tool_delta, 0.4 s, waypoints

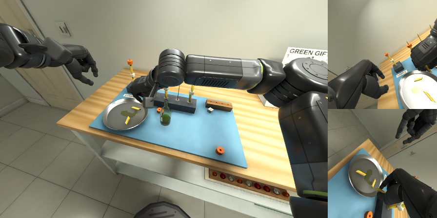R -79 300 352, 1 95 30, -93 -10 36, 1, tips 15 36 124, 16 59 126, 6 44 73, -10 40 64, -22 39 58. L -231 183 330, 1 94 34, -14 34 -93, 10, tips 15 -29 125, 15 -64 126, 6 -44 74, -10 -40 66, -22 -39 59. Base. Head -8 35. Camera 407, 2 70 71, 100 -2 0

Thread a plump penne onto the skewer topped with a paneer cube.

R466490477487470487499t500501500i500498499m500500500r500500500l500500500 L500500500500500500501t500500500i500500500m500500500r500500499l500500500 B500500500
